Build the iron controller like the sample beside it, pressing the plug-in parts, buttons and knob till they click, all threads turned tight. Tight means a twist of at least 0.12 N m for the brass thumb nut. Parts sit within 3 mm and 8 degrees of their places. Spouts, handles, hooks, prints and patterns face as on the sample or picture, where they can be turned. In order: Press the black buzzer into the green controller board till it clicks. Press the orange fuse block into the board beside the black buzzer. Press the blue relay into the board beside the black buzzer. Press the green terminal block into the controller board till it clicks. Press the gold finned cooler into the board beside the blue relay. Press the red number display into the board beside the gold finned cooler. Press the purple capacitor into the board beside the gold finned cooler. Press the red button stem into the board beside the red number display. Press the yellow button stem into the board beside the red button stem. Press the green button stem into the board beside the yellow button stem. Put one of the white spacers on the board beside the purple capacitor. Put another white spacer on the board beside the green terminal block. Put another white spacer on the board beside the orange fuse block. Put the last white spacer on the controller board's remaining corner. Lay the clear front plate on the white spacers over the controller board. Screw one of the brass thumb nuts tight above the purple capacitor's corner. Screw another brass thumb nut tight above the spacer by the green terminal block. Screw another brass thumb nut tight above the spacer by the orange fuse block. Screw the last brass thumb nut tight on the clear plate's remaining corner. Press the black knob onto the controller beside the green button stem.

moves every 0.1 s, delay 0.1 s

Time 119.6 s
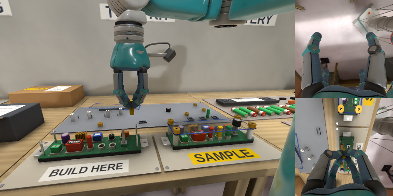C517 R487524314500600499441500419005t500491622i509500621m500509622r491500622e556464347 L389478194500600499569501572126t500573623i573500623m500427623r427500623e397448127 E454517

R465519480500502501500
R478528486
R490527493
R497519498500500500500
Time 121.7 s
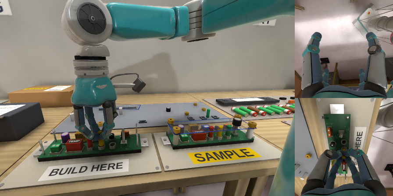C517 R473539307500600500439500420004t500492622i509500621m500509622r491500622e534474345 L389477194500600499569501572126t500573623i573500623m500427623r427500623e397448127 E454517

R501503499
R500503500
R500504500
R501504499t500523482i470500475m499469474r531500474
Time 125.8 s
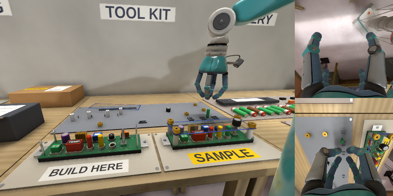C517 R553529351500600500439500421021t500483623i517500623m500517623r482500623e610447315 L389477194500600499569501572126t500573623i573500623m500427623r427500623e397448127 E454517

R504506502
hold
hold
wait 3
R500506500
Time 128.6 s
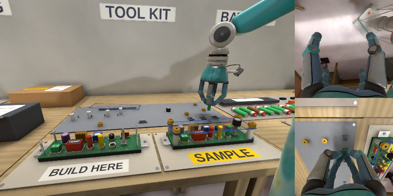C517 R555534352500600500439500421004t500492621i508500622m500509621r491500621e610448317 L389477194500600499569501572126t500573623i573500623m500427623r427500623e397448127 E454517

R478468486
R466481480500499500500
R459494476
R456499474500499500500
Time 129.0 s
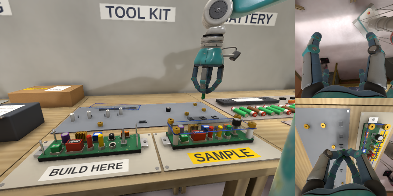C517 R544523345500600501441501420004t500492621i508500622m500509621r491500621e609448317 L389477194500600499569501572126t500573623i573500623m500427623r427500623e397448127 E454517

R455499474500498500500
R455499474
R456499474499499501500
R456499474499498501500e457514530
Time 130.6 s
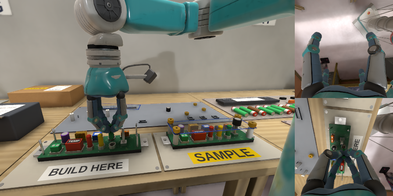C517 R479536307500600500446500416004t500492621i508500622m500509621r491500621e540472346 L389477194500600499569501572126t500573623i573500623m500427623r427500623e397448127 E454517

hold
hold
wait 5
Rt500525479i465499466m500465468r535499468
R501500500t500527477i463500462m500464464r536499464
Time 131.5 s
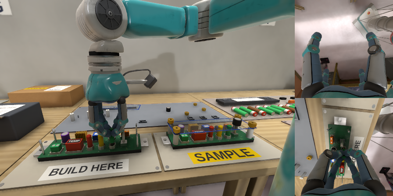C517 R480537307500600500446500416004t500492621i508500622m500509621r491500621e540473347 L389477194500600499569501572126t500573623i573500623m500427623r427500623e397448127 E454517

R501501500t500527476i463500461m500463463r537499463
R501501500
R501501499
R500502499
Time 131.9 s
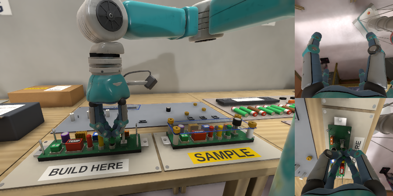C517 R480538308500600500446500416003t500492621i508500621m500509621r491500621e540474347 L389477194500600499569501572126t500573623i573500623m500427623r427500623e397448127 E454517

R500502499
R501503500
R501503500
R500503500e499498500
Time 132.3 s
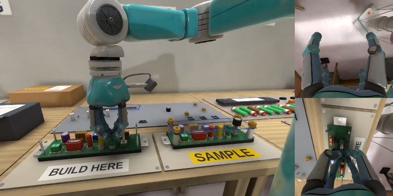C517 R480539307500600500446500416003t500492621i508500621m500509621r491500621e540475347 L389477194500600499569501572126t500573623i573500623m500427623r427500623e397448127 E454517

R500504499e499500500
R501503499
R501503499
hold
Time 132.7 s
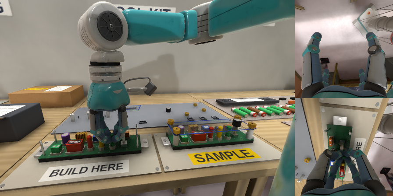C517 R480541308500600500446500416003t500492621i508500621m500509621r491500621e540475347 L389478194500600499569501572126t500573623i573500623m500427623r427500623e397448127 E454517

hold
R501501499
R501499499500500500500t500521484i469499474m499469475r530499475
Rt500508495i488500493m500488493r512500493
Rt500499500i501500500m500501500r499500500
Rt500498500i502500500m500502500r498500500
Rt500497500i503500500m500503500r498500500
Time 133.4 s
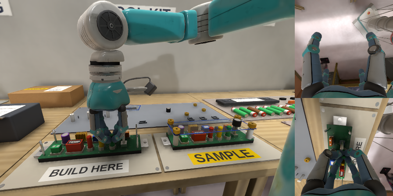C517 R480541307500600500446500416006t500491621i509500622m500510622r490500622e540475347 L389478194500600499569501572126t500573623i573500623m500427623r427500623e397448127 E454517

hold
hold
Rt500500499
R500497500t500501500
R500491500
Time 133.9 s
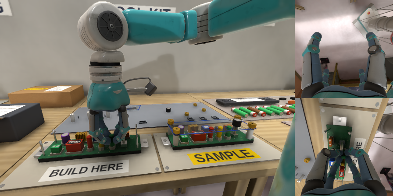C517 R480541307500600500446500416011t500488621i512500622m500513622r488500622e540475347 L389478194500600499569501572126t500573623i573500623m500427623r427500623e397448127 E454517

R499484500r500500499
R493477505
R486473512500502500500t500496500i504500500m500503500r496500500
R475479521500503500500t500494502i505500501m500505501r495500502
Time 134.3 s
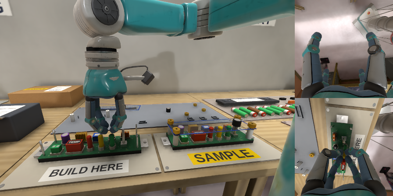C517 R477534309500600500446500416011t500489621i512500622m500513622r488500621e540472346 L389478194500600499569501572126t500573623i573500623m500427623r427500623e397448127 E454517

R467489527500504500500i506500501r495500502
R463496531500504500500t500496501
R462498531500505500500m500502501r498500501
R462498531500505500500t500498500
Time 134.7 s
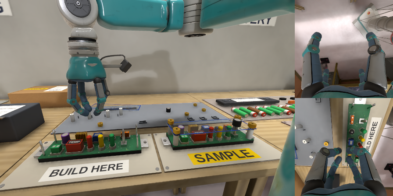C517 R463530321500600500441500419021t500483623i517500623m500517622r483500623e533470345 L389478194500600499569501572126t500573623i573500623m500427623r427500623e397448127 E454517

R462498531500505501500e471502490
R462499532500505501500r499500500e471501488
R463499532500505501500e468502485
R466500529500504500500
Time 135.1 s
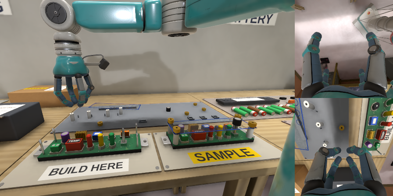C517 R446529335500600499435500424023t500481623i518500623m500518623r482500623e520471340 L389477194500600499570501572126t500573623i573500623m500427623r427500623e397448127 E454517

R471503524501503500500
R482508515
R492509508
R498506504
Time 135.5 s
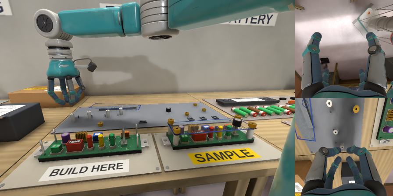C517 R435532344501600500433500426023t500481623i518500623m500518623r482500623e507474333 L389478194500600499569501572126t500573623i573500623m500427623r427500623e397448127 E454517

hold
hold
R501499499
hold
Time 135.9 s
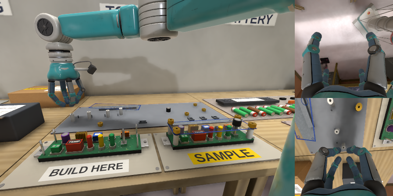C517 R435534345500600500433500426023t500481623i518500623m500518623r482500623e506475332 L389478194500600499569501572126t500573623i573500623m500427623r427500623e397448127 E454517

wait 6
R501498499
hold
hold
R500505500
R500513500
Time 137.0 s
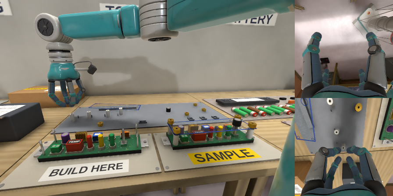C517 R435534344500600500433500426023t500481623i518500623m500518623r482500623e506475332 L389477194500600499569501572126t500573623i573500623m500427623r427500623e397448127 E454517

R500520500
R501522500t500504500i496500500m500496500r504500500
R500517499m500495500r505500500
R500510499t500504500i496500500r505500500
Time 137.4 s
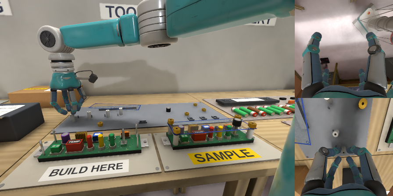C517 R435542345500600500433500426022t500482623i518500623m500518623r482500623e506480331 L389478194500600499569501572126t500573623i573500623m500427623r427500623e397448127 E454517

Rt500504500i495500500m500495500r505500500
R501500500t500504500i495500500m500495500r505500500
Rt500504500i495500500m500495500r505500500
Rt500504500i495500500m500494500r506500500
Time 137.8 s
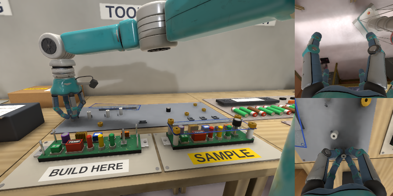C517 R435545345500600500433500426012t500487623i513500623m500512623r488500623e505481331 L389477194500600499569501572126t500573623i573500623m500427623r427500623e397448127 E454517

Rt500502498i495500497m500495497r505500497
Rt500509495i486500492m500486491r514500491
Rt500514491i478500485m500478484r522500484
Rt500516490i477500484m500477483r524500483
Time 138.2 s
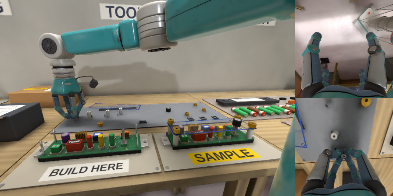C517 R435545345500600500433500426008t500489623i511500623m500510623r490500623e505481331 L389478194500600499569501572126t500573623i573500623m500427623r427500623e397448127 E454517

Rm500478485r523500485
Rr522500485
hold
hold
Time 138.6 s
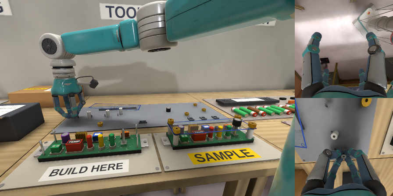C517 R435545345500600500433500426006t500490622i510500622m500509622r491500623e505481331 L389477194500600499569501572126t500573623i573500623m500427623r427500623e397448127 E454517

R500492499
R501485498
R502477493
R505472486500501500500
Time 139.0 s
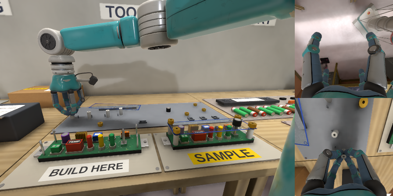C517 R435541344500600500432500426006t500490622i510500622m500509622r491500623e506480332 L389478194500600499569501572126t500573623i573500623m500427623r427500623e397448127 E454517

R508475474500503500500e511483508
R511482463500504500500e514487509
R512490457500504500500e511493507
R513497456499504500500e508497505
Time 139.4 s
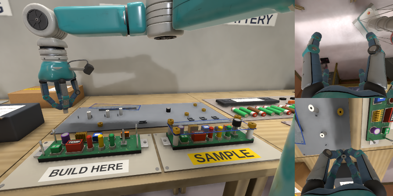C517 R438532331500600500429500429006t500490622i510500622m500509622r491500623e510473335 L389477194500600499569501572126t500573623i573500623m500427623r427500623e397448127 E454517

R511496460499503500500
R510499465500502500500
R507500474500501500500
R505499483
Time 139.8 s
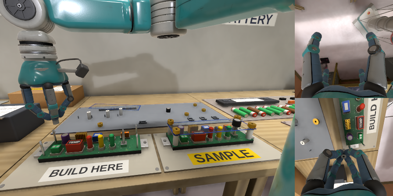C517 R443532315499600500427500432006t500490622i510500622m500509622r491500623e512473336 L389478194500600499569501572126t500573623i573500623m500427623r427500623e397448127 E454517

R503499492
hold
hold
hold
hold
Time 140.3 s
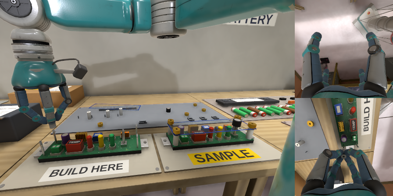C517 R444532312500600500426500432006t500490622i510500622m500509622r491500623e512473336 L389478194500600499569501572126t500573623i573500623m500427623r427500623e397448127 E454517

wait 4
R499499500
R499501500
R500503499
R501504499
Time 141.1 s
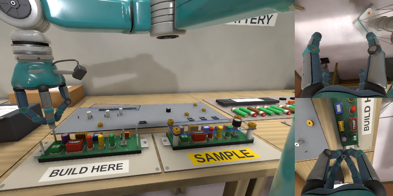C517 R443533312500600500426500432006t500490622i510500622m500509622r491500623e512473336 L389478194500600499569501572126t500573623i573500623m500427623r427500623e397448127 E454517

R501504500
R500504500
R500504499
R501504499
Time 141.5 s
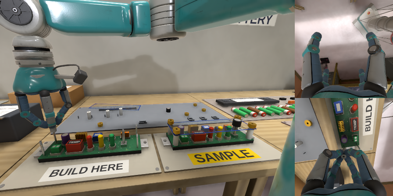C517 R443535312500600500427500432006t500490622i510500622m500509622r491500623e512474336 L389478194500600499569501572126t500573623i573500623m500427623r427500623e397448127 E454517

R501504499i478499485m500479486r522499485
R500504500i478499485r522499485
R500504500i478499485r522499485
R501503499i478499485r522499485
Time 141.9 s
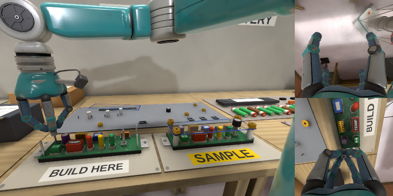C517 R443538312500600500426500432006t500490622i510500622m500509622r491500623e512476336 L389478194500600499569501572126t500573623i573500623m500427623r427500623e397448127 E454517

R501503499i478499484r522499485
R501504500i478499484r522499485
R501505500i478499485r522499485
R500504499i478498485r522498485
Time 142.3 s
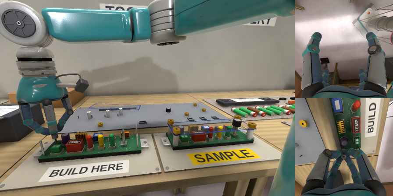C517 R443540312500600500427500432006t500490622i510500622m500509622r490500623e512477336 L389478194500600499569501572126t500573623i573500623m500427623r427500623e397448127 E454517

R500504499i478498485r522498485
R501504500i478498485r522498485
R501504500i478498485r522498485
R500502500i478498485r522498485
